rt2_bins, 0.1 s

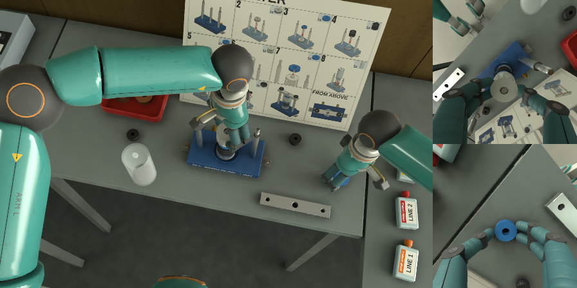R 470 -311 17, 0 -1 -100, -65 76 0, 36, tips 0 -26 145, 12 26 146, -12 27 146. L 494 -39 127, 1 1 -100, 76 65 1, 37, tips 0 27 145, 12 -27 146, -12 -26 146. Base. Camera 116 -65 905, 40 5 -91, 13 -99 0

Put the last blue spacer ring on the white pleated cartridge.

0 128 128 128 128 128 128 201 128 130 128 128 126 128 128 126 128 128 128 126 128 128 128 177 128 129 128 128 126 128 128 126 128 128 128 128
